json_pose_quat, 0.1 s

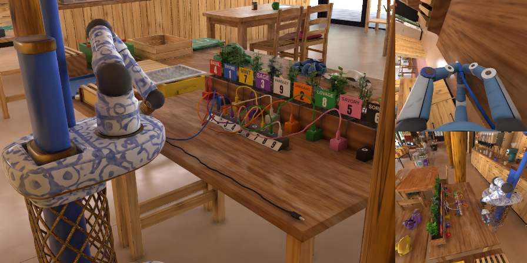R 297 375 843, 3 84 -55, -2 -55 -84, 7, tips 0 -14 145, 9 5 145, -9 5 145. Base. Camera -481 -1269 1505, 52 77 -38, 82 -57 -4
{"arm": {"position": [0.297, 0.375, 0.843], "rotation": [0.475, -0.880, 0.015, -0.006], "gripper": 0.007, "thumb": [0.000, -0.014, 0.145], "index": [0.009, 0.005, 0.145], "middle": [-0.009, 0.005, 0.145]}, "base": [0.000, 0.000, 0.000]}

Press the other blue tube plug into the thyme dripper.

{"arm": {"position": [0.297, 0.375, 0.848], "rotation": [0.466, -0.884, 0.016, -0.005], "gripper": 0.038, "thumb": [0.000, 0.016, 0.123], "index": [-0.029, -0.016, 0.106], "middle": [0.029, -0.016, 0.106]}}
